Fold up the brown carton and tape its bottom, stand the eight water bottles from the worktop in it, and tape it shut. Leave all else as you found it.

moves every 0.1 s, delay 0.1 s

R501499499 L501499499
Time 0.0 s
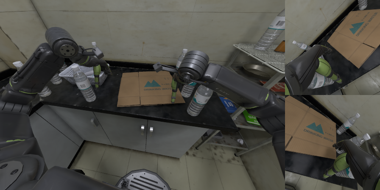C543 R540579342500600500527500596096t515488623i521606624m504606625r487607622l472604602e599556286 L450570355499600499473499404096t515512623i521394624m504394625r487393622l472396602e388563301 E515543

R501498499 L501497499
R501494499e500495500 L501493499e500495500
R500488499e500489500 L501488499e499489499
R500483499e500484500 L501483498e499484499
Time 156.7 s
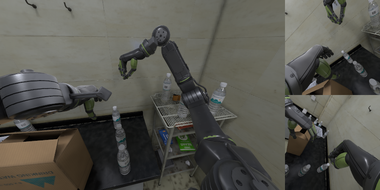C529 R481535361474597504405474515000t511543621i522548625m505551627r488566621l472561609e559554342 L454556328496594534511534407068t515495624i521412625m504412625r487411622l472410609e396529246 E464529

hold
hold
hold
hold
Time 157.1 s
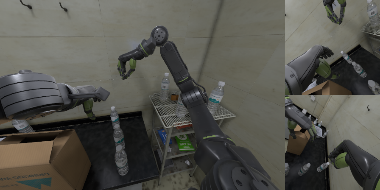C529 R480536361474597504405474515000t511543621i522548625m505551627r488566621l472561609e556554342 L452557328496594533512534407068t515495624i521412625m504412625r487411622l472410609e394529245 E464529

hold
hold
Rt501502499
Rt500499500i501505502m500501500r500501500
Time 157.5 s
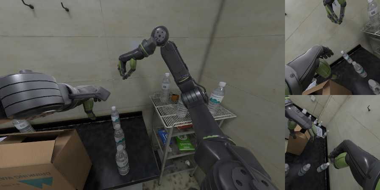C529 R480536362474597504405474515000t511543621i522548625m505551627r488566621l472561609e557554342 L453556328496594534511534407068t515495624i521412625m504412625r487411622l472410609e394529245 E464529

Rt498476504i504532504m499518503r499509501l500504501
Rt499445499i502559496m499548499r499526500l498515501
Rt500434489i502566485m499562489r500544493l494540494
Rt502447482i499548481m500556480r501548485l496550483
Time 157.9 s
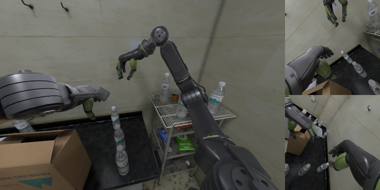C529 R480536362474597504405474515069t509505624i525591628m504586629r487586622l471572610e557554342 L453557328496594534512534407068t515495624i521412625m504412625r487411622l472410609e394529245 E464529

Rt507471485i497523485m501531483r501533486l499543476
Rt505487490i497507494l502520484
Rt502497496i498505495m500505496r500508495l503507493 L499499498
Rl501504496 E499499
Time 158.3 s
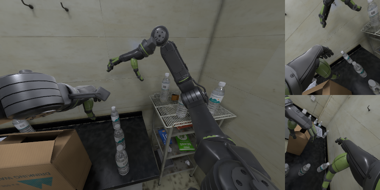C529 R480536362474597504405474515096t515463607i522626611m504628610r488627607l469620589e557554342 L453557328496594534512534407068t515495624i521412625m504412625r487411622l472410609e394529245 E464529

Rl500504495 E485494
Rt499500499l499503496 E459484
Rt501500500 E429474
E411467
